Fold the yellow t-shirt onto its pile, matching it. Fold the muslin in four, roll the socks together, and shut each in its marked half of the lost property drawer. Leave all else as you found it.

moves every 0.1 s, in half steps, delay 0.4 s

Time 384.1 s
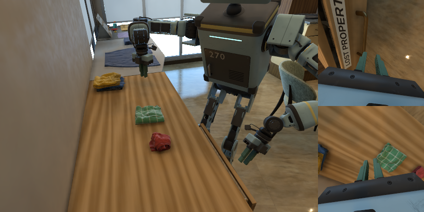C533 R476616506500600500582500442015e470563583 L591681403445579472580559509025e688599417

hold
hold
L494494502505498496500
L487486505510498494500
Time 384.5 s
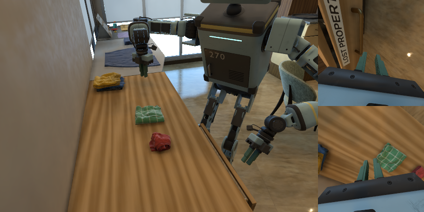C533 R476615506500600500582500442015e470563583 L594681403445578469580560507025e694606426

L479480506516498492500
L475478508521498488500
L473480508523498487500
L472486511522498485500
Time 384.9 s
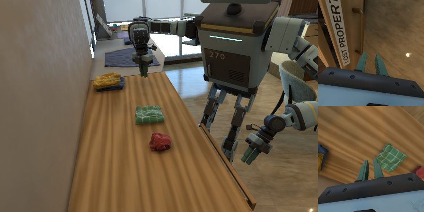C533 R476616506500600500582500442015e470563583 L593680404447579470581558509025e693606425

L471492514520498486500
L469498514515498488500
L468512512509498490500
L469520510504500494500
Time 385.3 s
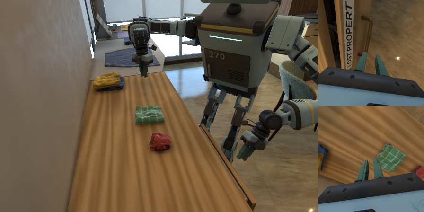C533 R476615506500600500582500442015e470563583 L587676406456588484586547519025e685606420

L478522509500500496500
L487518505
L493510503
L498502501502500499500
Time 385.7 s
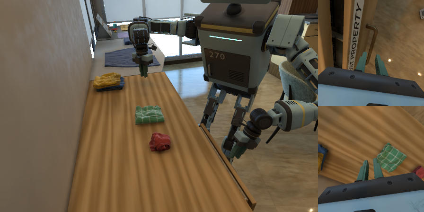C533 R476616506500600500582500442015e470563583 L581678409463592491589539524025e676611418

L500500500
hold
hold
hold
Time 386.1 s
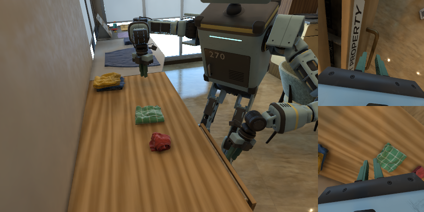C533 R476615506500600500582500442015e470563583 L579680409464593491590537524025e674613419

L500502500
L497506499
L496510500
L496510500
L497510499
L497512497498500501500
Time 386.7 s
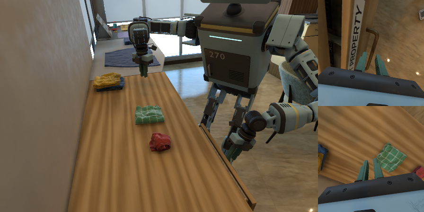C533 R476615506500600500582500442015e470563583 L579680409464593491590537524025e674613419

L495512498
L496510500
L496510500
L497510499
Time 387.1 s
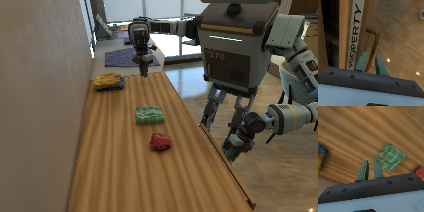C533 R476615506500600500582500442015e470563583 L578683409464593491590537524025e672615419

L497510499
L496510500
L496508500
hold
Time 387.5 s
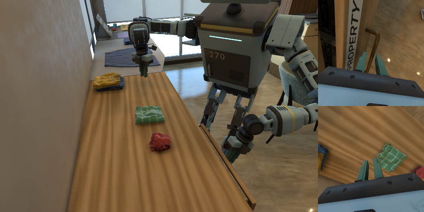C533 R476615506500600500582500442015e470563583 L577685409464593490590538524025e671616420

hold
hold
L500500500500502500475
hold
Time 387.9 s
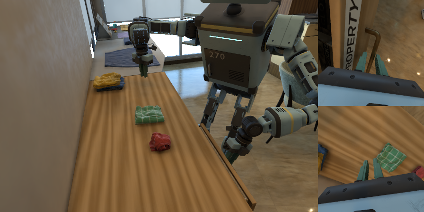C533 R476615506500600500582500442015e470563583 L576687409464593490590538524025e670617420

hold
hold
hold
hold
hold
